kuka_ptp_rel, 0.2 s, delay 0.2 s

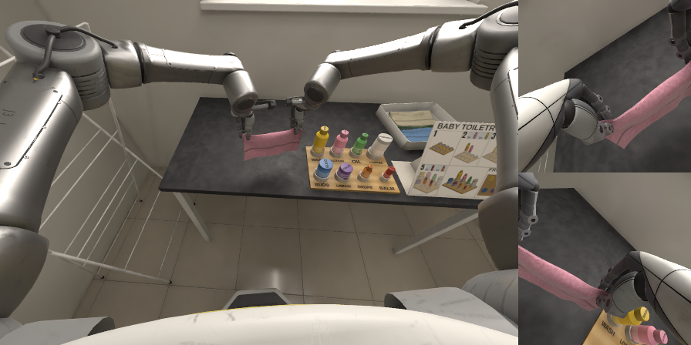R joints 95 53 -108 82 -94 42 -129, 705 -190 205, -15 -1 -99, 99 7 -15, 3, tips 18 44 133, 24 63 135, 6 63 134, -11 60 132. L joints 94 31 -96 75 -106 61 -105, 690 -1 202, -15 -1 -99, -99 -7 15, 2, tips 18 -44 133, 26 -61 135, 7 -63 135, -11 -56 132. Torso joints 799. Base. Head -4 52. Camera 133 -6 690, 61 -4 -79, -7 -100 0

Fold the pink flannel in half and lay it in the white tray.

R: PTP_REL {A1 -0.03, A2 -0.04, A3 0.01, A4 -0.08, A5 0.05, A6 0.00, A7 -0.07}
R: GRIP(0.0)
L: PTP_REL {A1 -0.03, A2 -0.02, A3 0.01, A4 -0.08, A5 0.02, A6 -0.02, A7 -0.07}
L: GRIP(0.0)
SET_base({forward 0.7, left -0.1, turn_left 0.00})
